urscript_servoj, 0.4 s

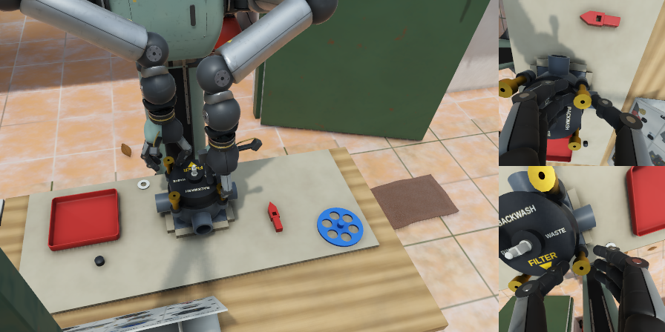R joints 124 16 -122 119 -56 19 -66, 434 -64 156, -1 -1 -100, -27 -96 1, 37, tips 0 -29 145, 23 26 146, 0 27 146, -23 27 146. L joints 112 14 -115 91 -71 21 -11, 552 55 158, 0 0 -100, 100 5 0, 22, tips 0 22 145, 23 -29 146, 0 -18 147, -23 -29 147. Torso joints 728. Base. Camera 1189 -75 930, -65 20 -73, 25 97 4
servoj([2.1725, 0.2849, -2.1322, 2.0748, -0.9834, 0.3381, -1.1470]) # right
rq_move(179) # right
set_thumb([0.000, -0.029, 0.145]) # right
set_index([0.023, 0.026, 0.146]) # right
set_middle([0.000, 0.027, 0.146]) # right
set_ring([-0.023, 0.027, 0.146]) # right
servoj([1.9592, 0.2370, -1.9997, 1.5827, -1.2330, 0.3685, -0.1920]) # left
rq_move(212) # left
set_thumb([0.000, 0.022, 0.145]) # left
set_index([0.023, -0.029, 0.146]) # left
set_middle([0.000, -0.018, 0.147]) # left
set_ring([-0.023, -0.029, 0.147]) # left
set_torso([0.728])
set_base([0.000, 0.000, 0.0000])

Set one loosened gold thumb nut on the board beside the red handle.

servoj([2.0920, 0.3213, -2.0408, 2.0659, -1.0913, 0.3052, -0.2035]) # right
set_thumb([0.000, -0.028, 0.144]) # right
set_ring([-0.023, 0.026, 0.146]) # right
servoj([1.9580, 0.2371, -1.9841, 1.5811, -1.2554, 0.3640, 0.5365]) # left
rq_move(240) # left
set_thumb([0.000, 0.013, 0.143]) # left
set_index([0.023, -0.030, 0.146]) # left
set_middle([0.000, -0.017, 0.146]) # left
set_ring([-0.023, -0.030, 0.146]) # left
set_torso([0.729])
set_base([0.000, 0.000, 0.0001])
